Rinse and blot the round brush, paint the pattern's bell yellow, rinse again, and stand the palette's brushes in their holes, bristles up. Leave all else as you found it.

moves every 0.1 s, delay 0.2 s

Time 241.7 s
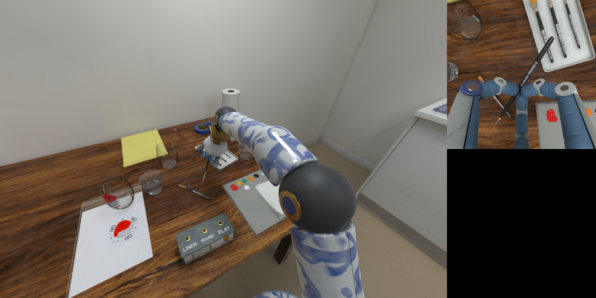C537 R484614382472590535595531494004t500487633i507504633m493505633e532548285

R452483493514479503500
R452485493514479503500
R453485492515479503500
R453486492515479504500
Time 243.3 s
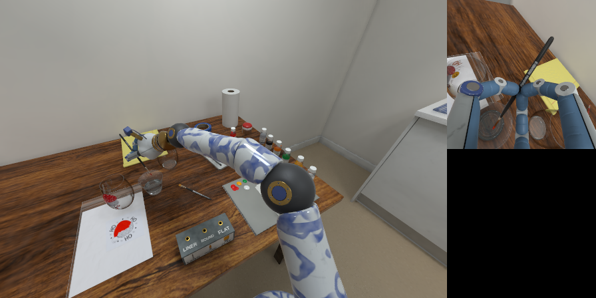C537 R417597372418548530538508592004t500487633i507504633m493505633e530561299

R500506500
R501513500
R501521500
R501527499499500500500
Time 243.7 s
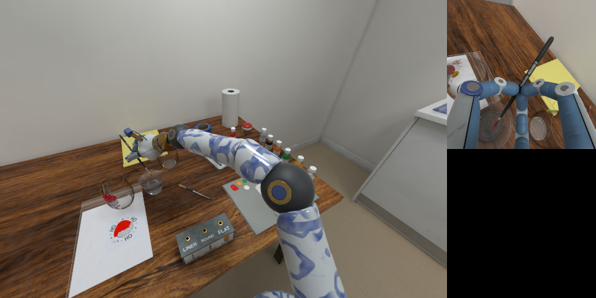C537 R417599372417548530538508592004t500487633i507504633m493505633e530562299

R500529499
R500527500
R500519500
R500513501
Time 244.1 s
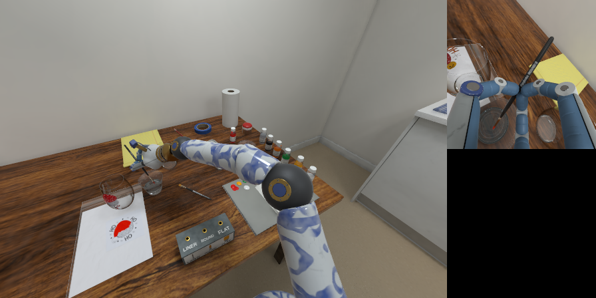C537 R417610371417548529538508592004t500487633i507504633m493505633e532565303

R499506503
R498502504
R495500499
R494499493
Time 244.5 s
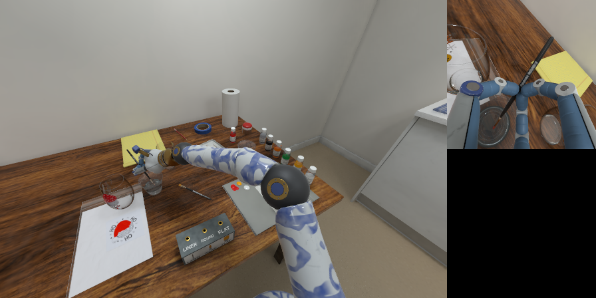C537 R417615372417548529538508592004t500487633i507504633m493505633e532568305

R501499491
R509500493
R512500501
R508500509
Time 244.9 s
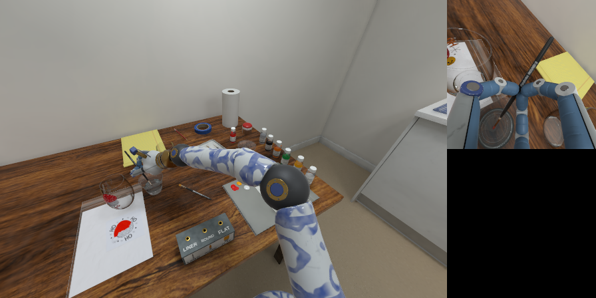C537 R416615370417548529538508592004t500487633i507504633m493505633e531567304

R499499511
R491499508
R489500499
R492500491
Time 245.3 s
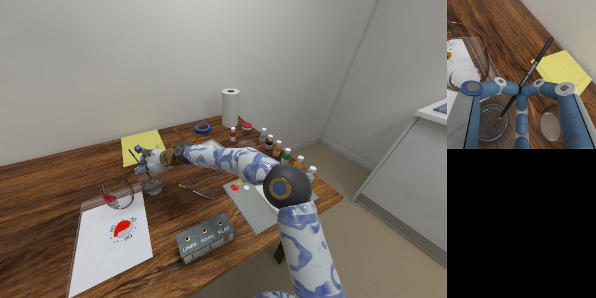C537 R418615373417548529538508592004t500487633i507504633m493505633e533567305

R501499488
R509500491
R512500501
R508499509
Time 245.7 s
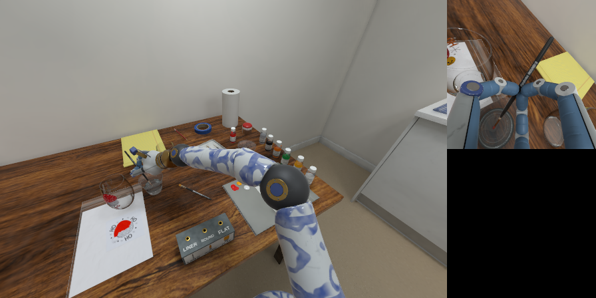C537 R416615370417548529538508592004t500487633i507504633m493505633e531567304

R499499511
R491500508
R489500499
R492499491
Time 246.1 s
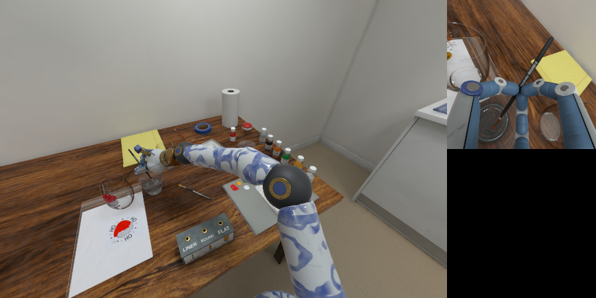C537 R418615373417548529538508592004t500487633i507504633m493505633e533567305

R501499489
R509500492
R512500501
R508500509
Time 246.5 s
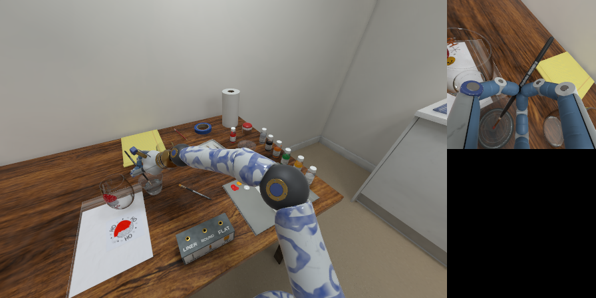C537 R416615370417548529538508592004t500487633i507504633m493505633e531567304

R499500511
R491499507
R489500499
R492500491
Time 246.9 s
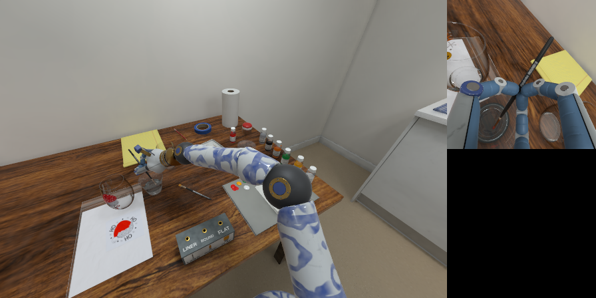C537 R418615373417548529538509592004t500487633i507504633m493505633e533567305

R501499488
R509500492
R512500502
R508500509
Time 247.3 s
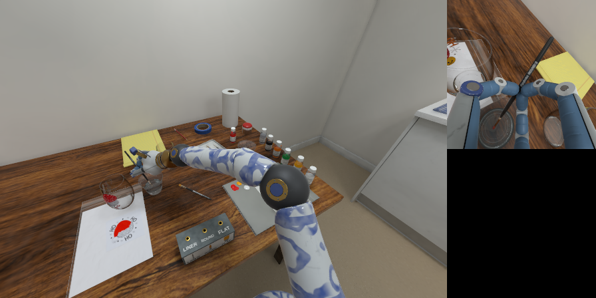C537 R416615370417548529538508592004t500487633i507504633m493505633e531567304

R499499511
R491499508
R489500499
R492500490
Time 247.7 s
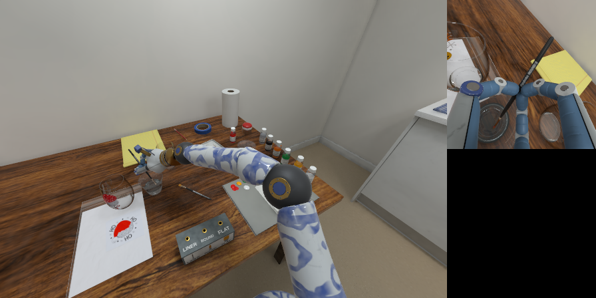C537 R418615373417548529538509592004t500487633i507504633m493505633e533567305

R501499488
R509500492
R512499501
R508500509
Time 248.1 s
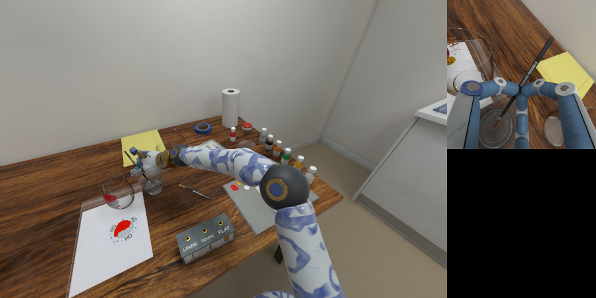C537 R416615370417548529538508592004t500487633i507504633m493505633e531567304

R499500512
R491500508
R489500498
R492499491
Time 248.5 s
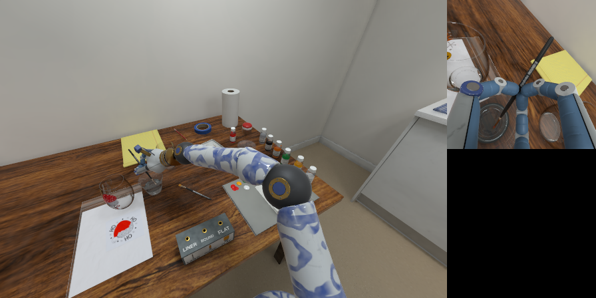C537 R418615373417548529538509592004t500487633i507504633m493505633e533567305

R501499489
R510500492
R512499501
R508500508
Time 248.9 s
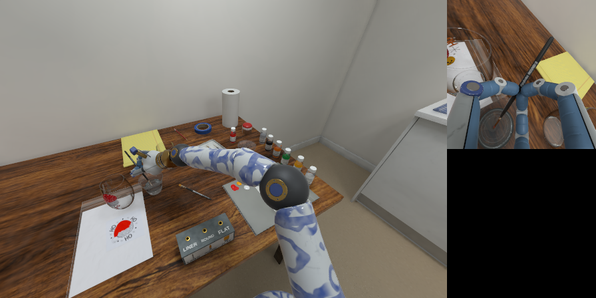C537 R416616370417548529538508592004t500487633i507504633m493505633e531567304

R500501506
R494499500
R494499498
hold
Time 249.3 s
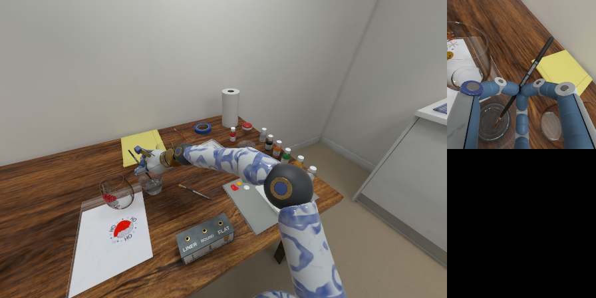C537 R419616372417548529538509592004t500487633i507504633m493505633e533567304

hold
R500495500
R500488500
R500478500
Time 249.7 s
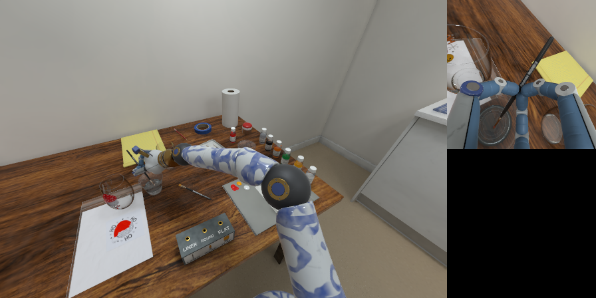C537 R417615371417548529538509592004t500487633i507504633m493505633e532567304

R501471500
R508471499500499498500
R517475499499498496500e508489492
R530484499498497493500e514489493
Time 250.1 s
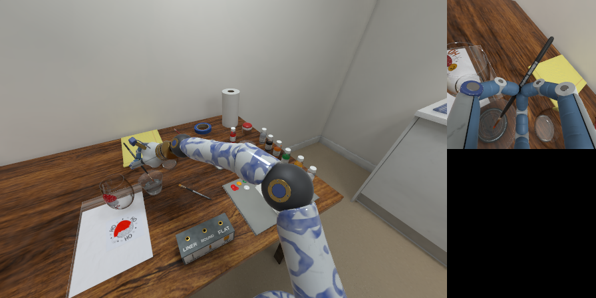C537 R417607371417548529538508592004t500487633i507504633m493505633e531564301

R542495499497496490500e518489493
R548502499497496489500e521490493
R550507500497496489500
R552510501497496490500
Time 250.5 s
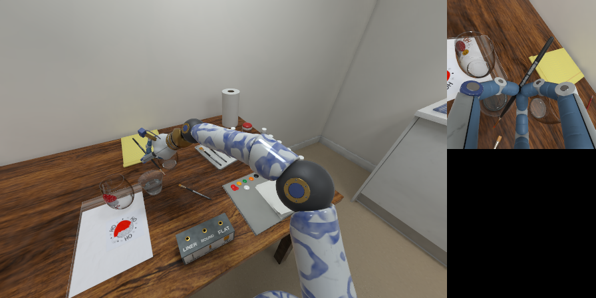C537 R432600371422558524534507594004t500487633i507504633m493505633e537558298

R552512501497497491500
R552513502497497491500
R551514501498497492500
R551514502499498493500
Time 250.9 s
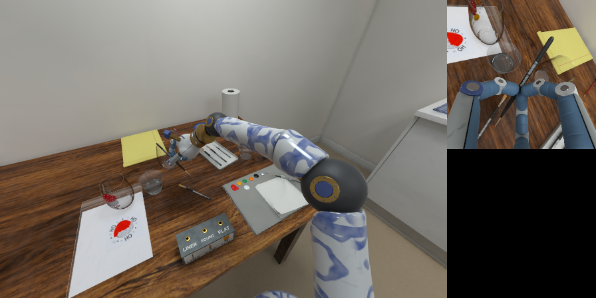C537 R454605371430569518530506595004t500487633i507504633m493505633e546555295

R551514501498498494500
R551514501498499494500
R551514502499499495500
R551514501500499495500
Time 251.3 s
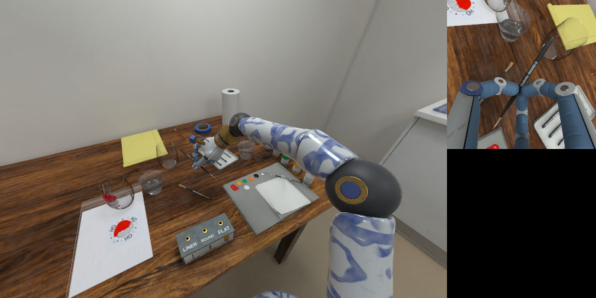C537 R477611371436575514528506596004t500487633i507504633m493505633e556553292

R551514501500499496500
R551513500500499496500e522501493
R551512500500500497500e522502493
R549511500500500497500e520501493
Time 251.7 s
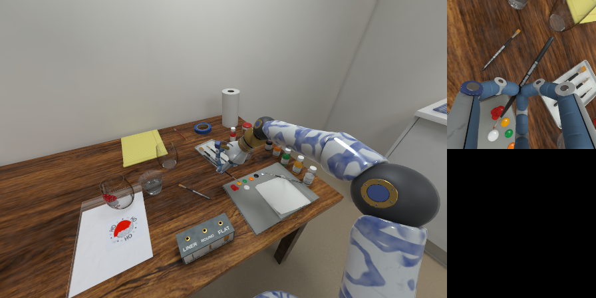C537 R496616371440579514527504596004t500487633i507504633m493505633e565552288

R544510499
R533508500500500498500
R522505499
R510502499
